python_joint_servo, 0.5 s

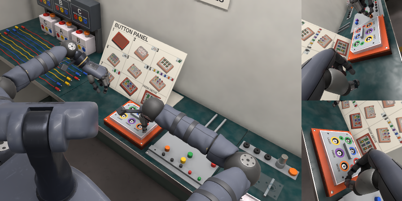R joints 88 20 -85 104 60 -72 54, 514 61 933, 0 0 -100, 83 56 0, 1, tips 15 35 124, 16 58 126, 6 44 69, -10 42 61, -22 40 55. L joints 79 57 -73 67 125 -76 -68, 595 330 932, 5 -17 -98, -28 94 -17, 5, tips 15 -33 125, 16 -60 125, 6 -44 74, -10 -40 66, -22 -39 59. Torso joints 611. Camera -136 -293 1724, 67 34 -66, 51 -86 6
right.servo_j([1.542, 0.341, -1.488, 1.822, 1.050, -1.248, 0.944])
right.gripper.move(0.001)
right.move_thumb(0.015, 0.035, 0.124)
right.move_index(0.016, 0.058, 0.126)
right.move_middle(0.006, 0.044, 0.069)
right.move_ring(-0.010, 0.042, 0.061)
right.move_little(-0.022, 0.040, 0.055)
left.servo_j([1.383, 0.999, -1.271, 1.172, 2.176, -1.321, -1.195])
left.gripper.move(0.005)
left.move_thumb(0.015, -0.033, 0.125)
left.move_index(0.016, -0.060, 0.125)
left.move_middle(0.006, -0.044, 0.074)
left.move_ring(-0.010, -0.040, 0.066)
left.move_little(-0.022, -0.039, 0.059)
torso.move(0.611)

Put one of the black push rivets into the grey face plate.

right.servo_j([1.521, 0.349, -1.481, 1.788, 1.101, -1.166, 0.781])
right.gripper.move(0.000)
right.move_thumb(0.016, 0.039, 0.123)
right.move_index(0.017, 0.053, 0.124)
right.move_middle(0.006, 0.044, 0.068)
right.move_ring(-0.011, 0.042, 0.061)
right.move_little(-0.021, 0.040, 0.055)
left.move_thumb(0.014, -0.032, 0.124)
left.move_index(0.015, -0.061, 0.125)
left.move_middle(0.006, -0.043, 0.074)
left.move_little(-0.021, -0.039, 0.060)
